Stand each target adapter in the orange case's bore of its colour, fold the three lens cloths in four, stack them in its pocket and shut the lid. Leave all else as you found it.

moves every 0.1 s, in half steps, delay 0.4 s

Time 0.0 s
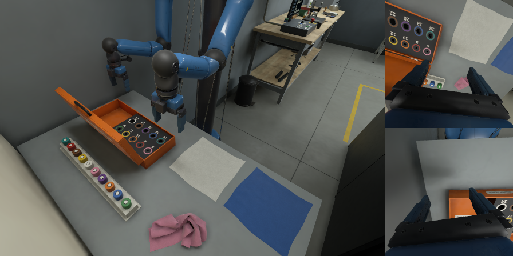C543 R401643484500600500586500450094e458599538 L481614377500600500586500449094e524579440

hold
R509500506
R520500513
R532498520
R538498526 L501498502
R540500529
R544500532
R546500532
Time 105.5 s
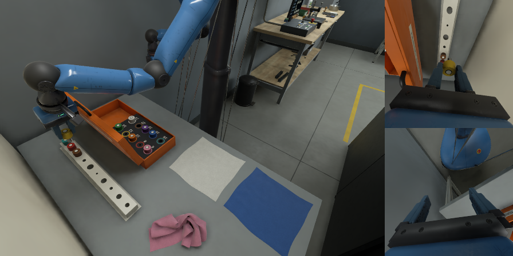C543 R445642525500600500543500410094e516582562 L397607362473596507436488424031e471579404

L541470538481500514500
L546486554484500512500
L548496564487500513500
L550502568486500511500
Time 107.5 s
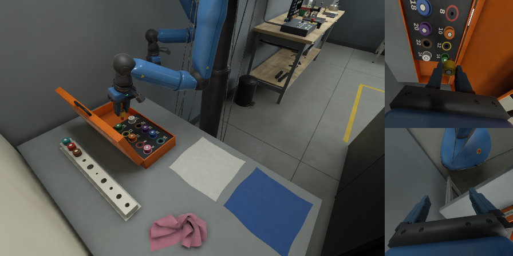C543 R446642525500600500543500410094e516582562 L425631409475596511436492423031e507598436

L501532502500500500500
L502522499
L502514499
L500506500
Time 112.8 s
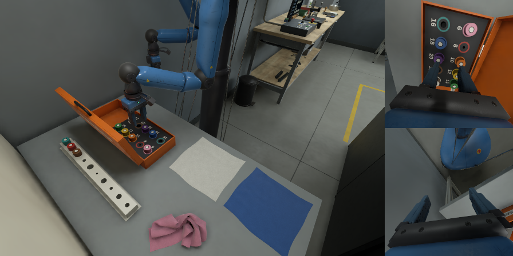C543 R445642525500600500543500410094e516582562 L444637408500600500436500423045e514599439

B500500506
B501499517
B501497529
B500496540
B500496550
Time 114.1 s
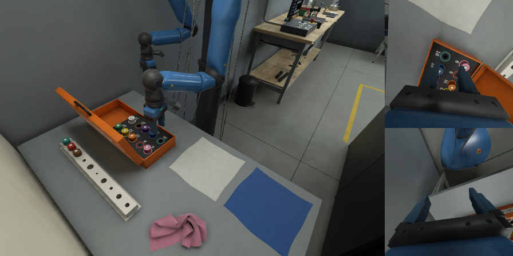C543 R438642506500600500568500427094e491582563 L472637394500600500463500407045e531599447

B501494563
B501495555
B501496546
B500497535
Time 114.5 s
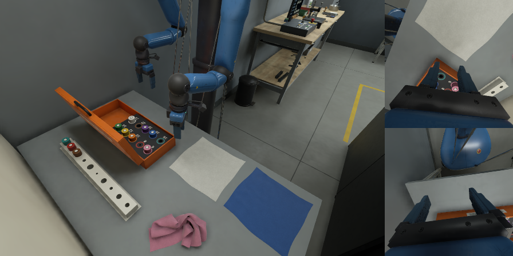C543 R436642492500600500583500445094e475582559 L495637390500600500485500401045e540599455

B500498524
B500500512
hold
hold
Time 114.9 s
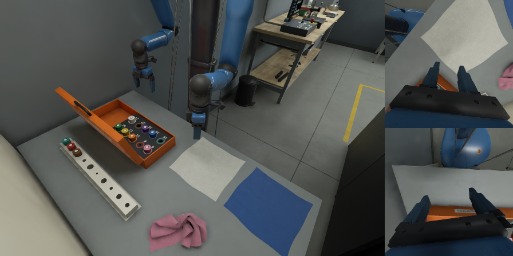C543 R437642481500600500591500460094e465582555 L512637391500600500502500400045e544599461

hold
R500500500500500500460
R496498498500496500460
R493496493500492500460
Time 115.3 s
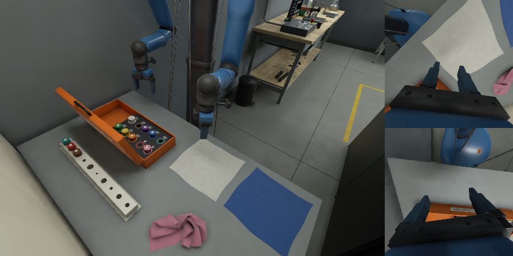C543 R437642479500600500592500462094e464582554 L514637391500600500504500400045e545599462

R487492487499488503500
R483488480499482506500
R477484474499476506465
R472484470499472506500
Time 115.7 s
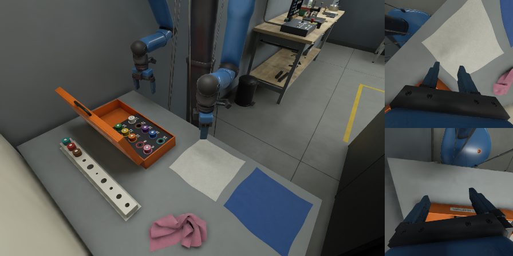C543 R437642479500600500593500464094e465583553 L514637391500600500504500400045e545599462

R472484470500472504500
R472482470500472504500
R473482472499472506500
R475484471498472504500
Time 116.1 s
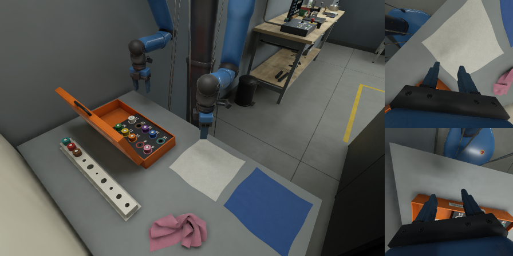C543 R432639474497600499598503478054e464586547 L514637391500600500504500400045e545599462

R475484471499472506500
R472482470499472506500
R472482470499472506500
R474484469499472506500
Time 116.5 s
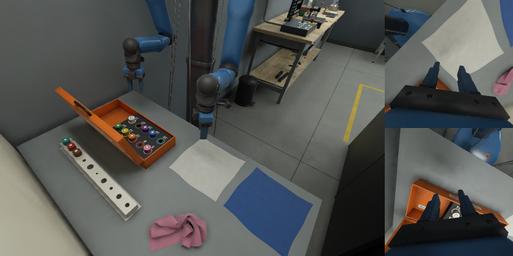C543 R426636468494600497600506500045e463590540 L514637391500600500504500400045e545599462

R474484469499470506500
R474482469499472506500
R475482471499472506500
R475484471499472506500
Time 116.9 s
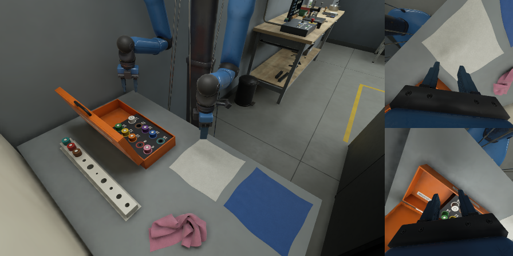C543 R420632461491599495597510522045e460594532 L514637391500600500504500400045e545599462

R475484471498472504500
R472482470498472504500
R472482470499472506500
R474484469499472506500
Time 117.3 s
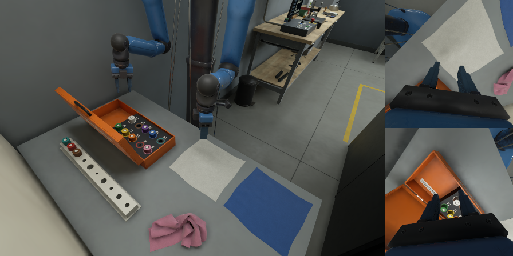C543 R414628454488599491589514543045e457596524 L514637391500600500504500400045e545599462

R475484471499472506500
R476482473499472506500
R481486477500478504500
R485490484499484503500
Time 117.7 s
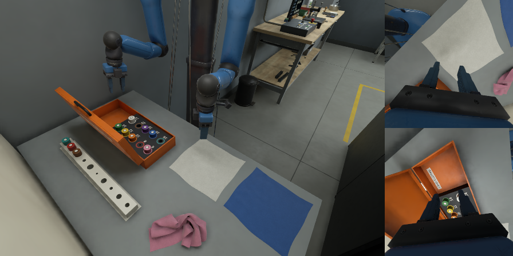C543 R408625447487598487577518561045e454598517 L514637391500600500504500400045e545599462

R492494491
hold
hold
hold
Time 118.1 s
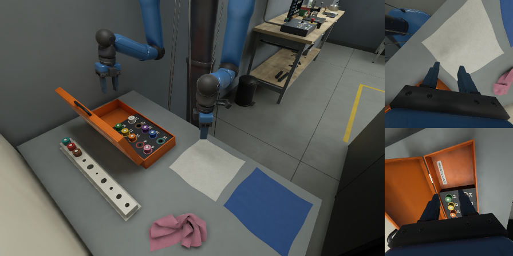C543 R403621442487598485564520574045e450599511 L514637391500600500504500400045e545599462

R495494496498500501500
R488486489497500502500
R476474477494500506500
R465464467491500508500
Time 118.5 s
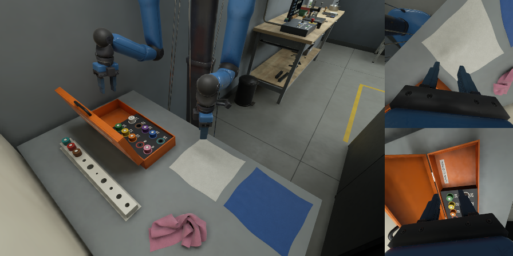C543 R403621441487598484563521575045e450599510 L514637391500600500504500400045e545599462

R457454458488500510500
R452448454486500511500
R450444454486500511500
R449446452488500510500
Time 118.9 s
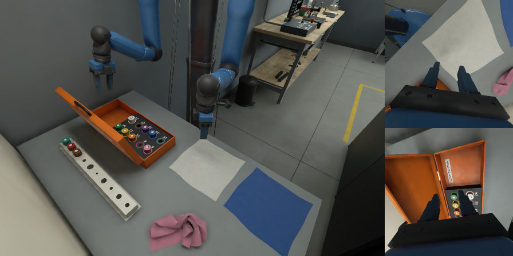C543 R398616436483596479561527574045e447599506 L514637391500600500504500400045e545599462

R450452451491500508500
R449460449494500506500
R448474448502500499500
R446486444507500493500
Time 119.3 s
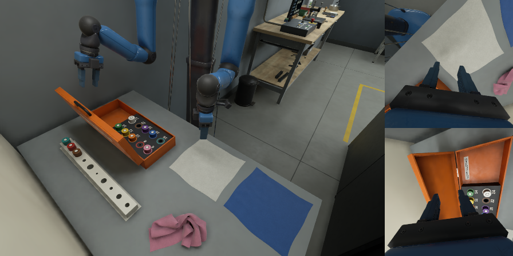C543 R387604426475592470559539571045e439598495 L514637391500600500504500400045e545599462

R445494443511500491500
R446498444514500489500
R447500446514500489500
R452508450514500489500
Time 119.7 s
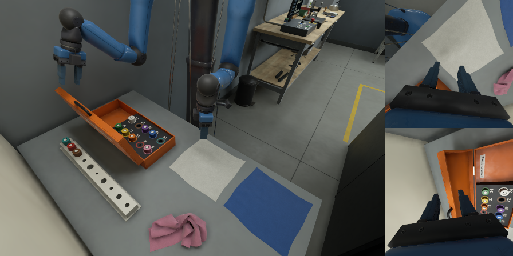C543 R375598414476592470559538571045e427593481 L514637391500600500504500400045e545599462

R462528458516500488500
R473548468518500487500
R480564475518500487500
R483574480518500487500
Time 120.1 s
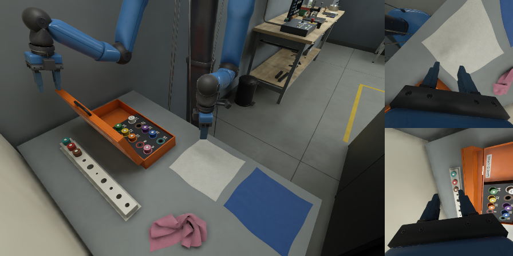C543 R363599402485597481562524575045e415584466 L514637391500600500504500400045e545599462

R489580486514500489500
R495580492509500492500
R498582497504500495500
R501582502
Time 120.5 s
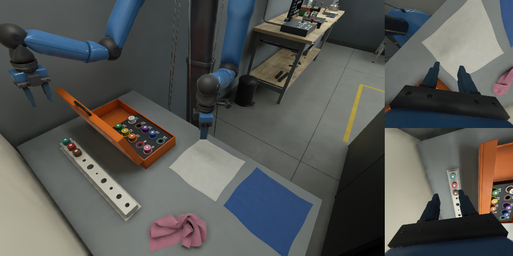C543 R358614395497600497564505577045e409576458 L514637391500600500504500400045e545599462

R506584506
R507582507
R507576507
R506570506
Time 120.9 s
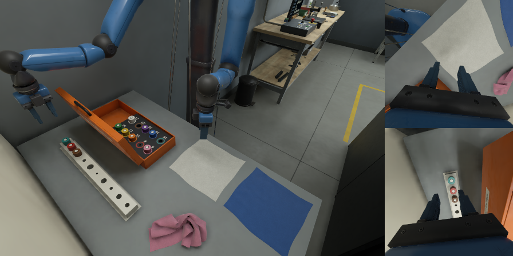C543 R357630395500600500564500577045e407574457 L514637391500600500504500400045e545599462

R503556505
R502542503
R501528502
R500516500
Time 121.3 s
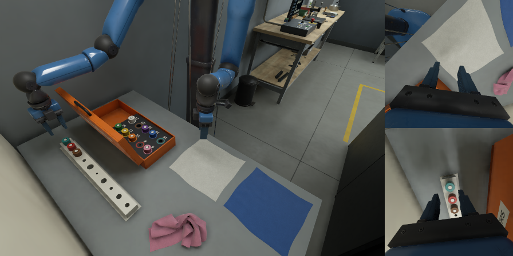C543 R358647396500600500564500577045e408575457 L514637391500600500504500400045e545599462

R500506500
hold
hold
hold
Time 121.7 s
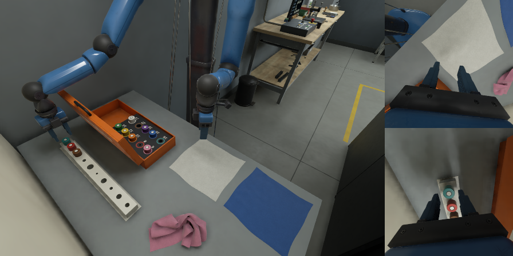C543 R359655397500600500564500577045e407574457 L514637391500600500504500400045e545599462

R500502500
R500506500
R500508500
R501510502
R500510500
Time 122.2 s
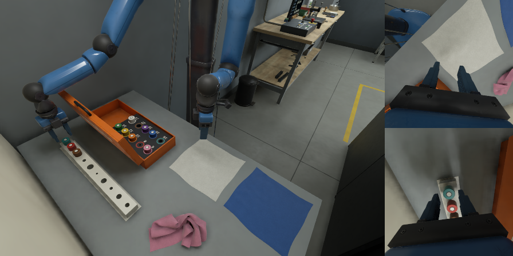C543 R359655397500600500564500577045e407574456 L514637391500600500504500400045e545599462

R500510500
R500510500
R501510502
R500510500
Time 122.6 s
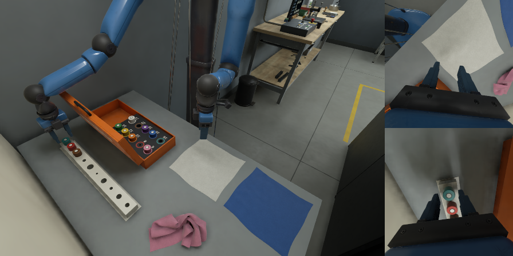C543 R359658397500600500564500577045e406573456 L514637391500600500504500400045e545599462

R500512500
R500510500
R500508500
R500504500502500499500
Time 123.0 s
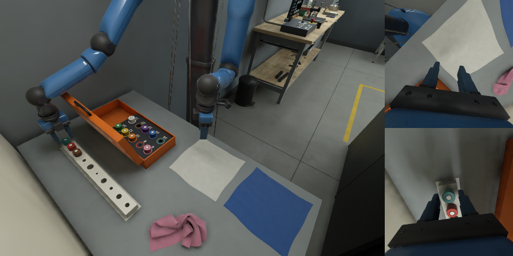C543 R359660397500600500564500577045e406572455 L514637391500600500504500400045e545599462

hold
hold
hold
R500498500500500500460
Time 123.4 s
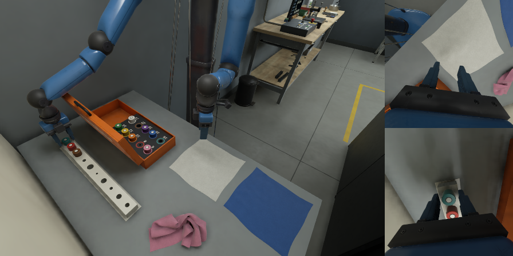C543 R359662397500600500564500577045e404570453 L514637391500600500504500400045e545599462

R501500502500500500460
R501500502500500500460
hold
R500498500500500500463
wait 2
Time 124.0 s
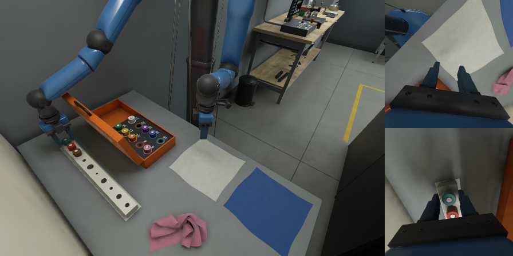C543 R359662397500600501564499577037e404569453 L514637391500600500504500400045e545599462

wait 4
R500492500
R500484500
R500472500
R500458500
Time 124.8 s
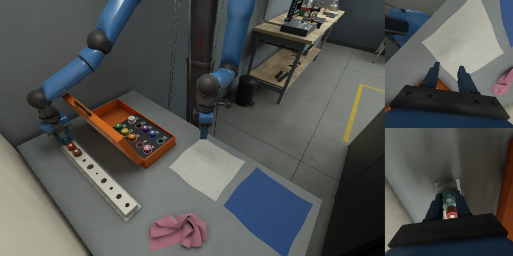C543 R359662397500600501564499577031e404569453 L514637391500600500504500400045e545599462

R500442500
R499428498
R496418493498500501500
R491414489
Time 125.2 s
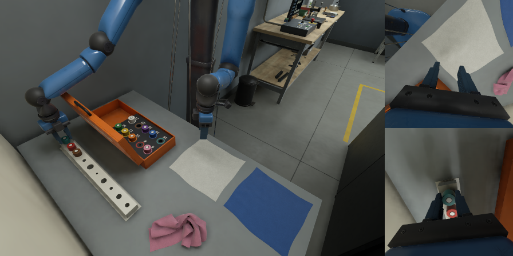C543 R359657396500600500564500577031e407573456 L514637391500600500504500400045e545599462

R492414491
R493410493498500501500
R496410493498500504500
R497410495498500504500
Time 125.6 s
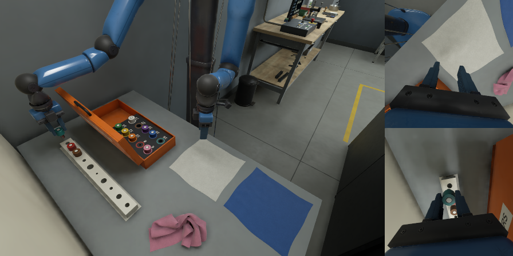C543 R358641396499600499564501577031e408575458 L514637391500600500504500400045e545599462

R501412497492500505500
R504416500488500510500
R510420505484500515500
R514420508478500518500
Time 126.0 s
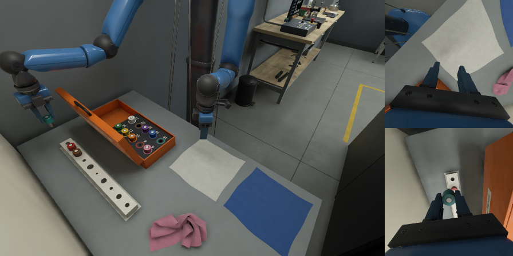C543 R357621394498600498564503577031e407574456 L514637391500600500504500400045e545599462

R516426511476500518500
R523432514477500517500
R538452523482500516500
R555474534484500515500
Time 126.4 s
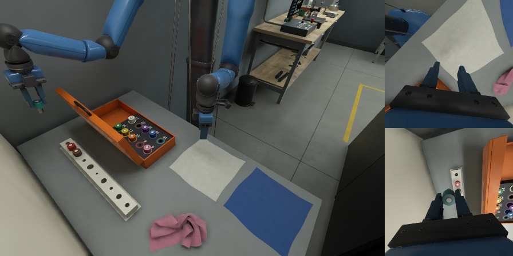C543 R358600394486598484562521575031e411578460 L514637391500600500504500400045e545599462

R564490542484500512500
R569496546488500510500
R572498547488500510500
R573500544488500510500
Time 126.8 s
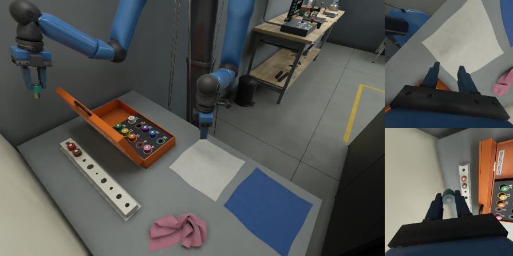C543 R365590398476593471559538571031e419586467 L514637391500600500504500400045e545599462

R574510539493500507500
R573520530497500502500
R575534514504500495500
R576546504511500491500
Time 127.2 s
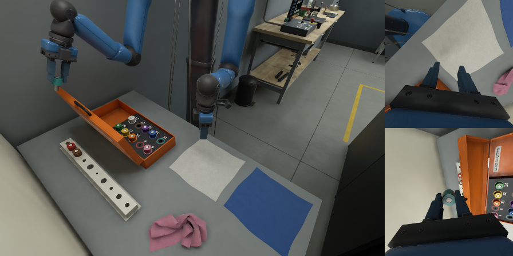C543 R380589408468586461555551566031e432594481 L514637391500600500504500400045e545599462

R575552500514500489500
R577554499515500486500
R578554500515500486500
R577552501513498487500
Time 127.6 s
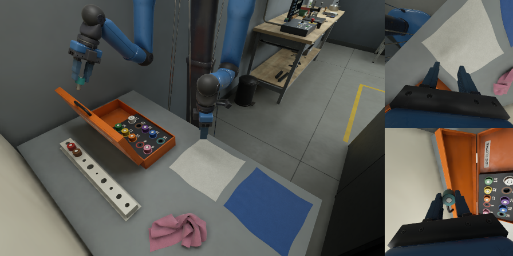C543 R397594414467586461555551566031e441598491 L514637391500600500504500400045e545599462

R577550501513498487500
R575550500516500488500
R576550497516500488500
R577548494513500487500
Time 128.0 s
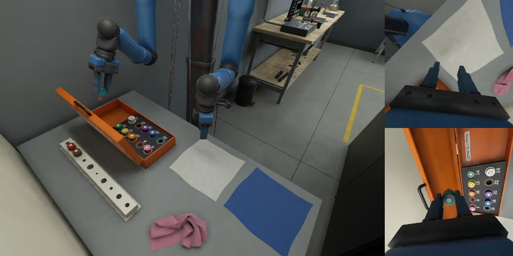C543 R414606414476593471559538571031e444598494 L514637391500600500504500400045e545599462

R576546485511500488500
R575544476510500489500
R575540472511500491500
R576540471511500491500
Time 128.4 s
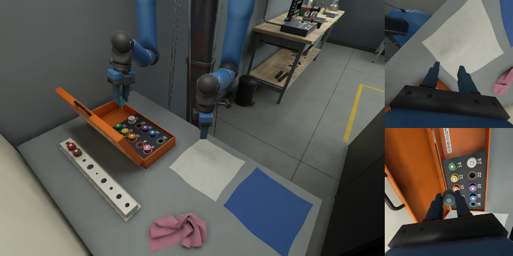C543 R431618413484597482562524575031e446598494 L514637391500600500504500400045e545599462

R575540469510500489500
R572542469510500489500
R565542471509500492500
R553544476507498493500
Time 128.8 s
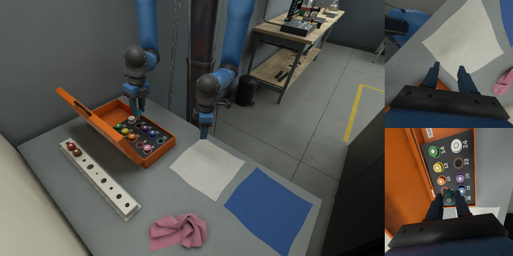C543 R448628408491599491564513576031e448597487 L514637391500600500504500400045e545599462

R534546483503500493500
R518546491502500496500
R507538496
R502532499
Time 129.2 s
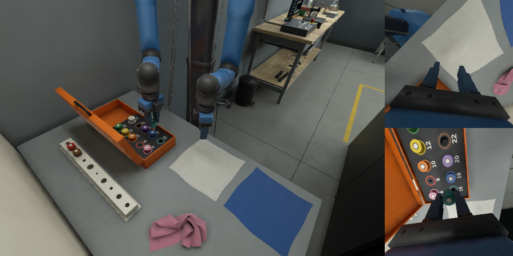C543 R464639401498600500564502577031e451595479 L514637391500600500504500400045e545599462

R500522500
R500512500
hold
R498502501
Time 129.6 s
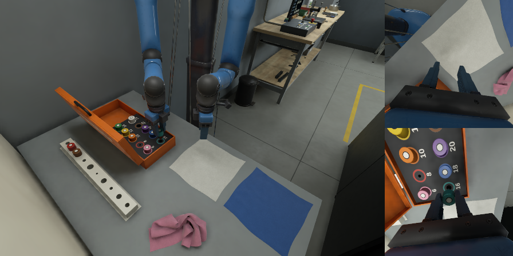C543 R467648400500600501564500577031e452594477 L514637391500600500504500400045e545599462

hold
hold
hold
hold
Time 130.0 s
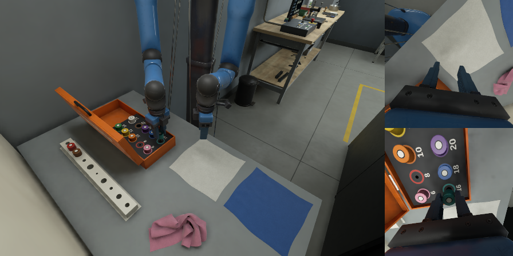C543 R467650400500600501564500577031e452594478 L514637391500600500504500400045e545599462

R501500502
R501502502
hold
R500502500
R500504500
R500506500
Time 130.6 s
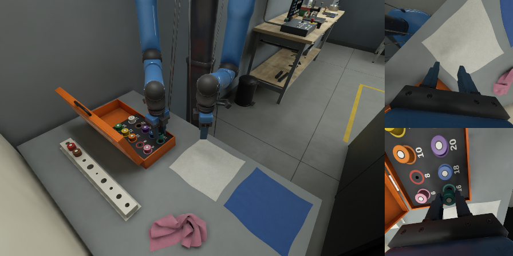C543 R467650400500600501564500577031e452595478 L514637391500600500504500400045e545599462

R500508500
R500510500
R500510500
R500508500
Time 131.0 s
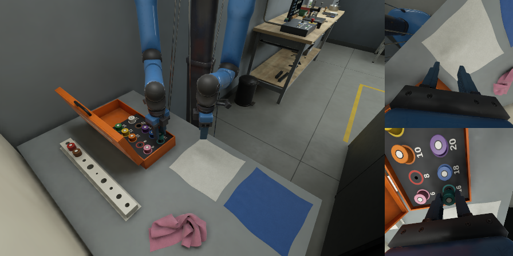C543 R467651400500600501564500577031e452595478 L514637391500600500504500400045e545599462

R501508502
R501510502
R500510500
R500510500
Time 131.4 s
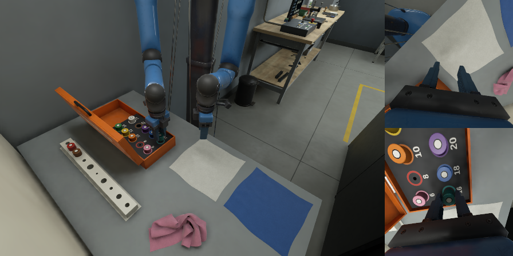C543 R467654400500600501564500577031e452595478 L514637391500600500504500400045e545599462

R500508500
R500506500
R500504500
hold
